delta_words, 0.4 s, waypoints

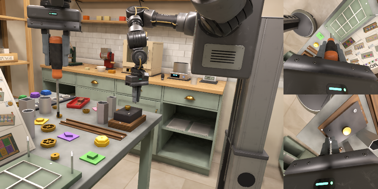R -10 278 1008, 0 100 0, -77 0 -64, 8. L -204 60 523, 0 100 0, -99 0 -16, 29. Base. Camera 388, 2 24 97, 100 -7 0

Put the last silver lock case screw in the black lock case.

R right 12 down 22 near 14 ccw 8 close 3 L away 1 close 29 B500500500
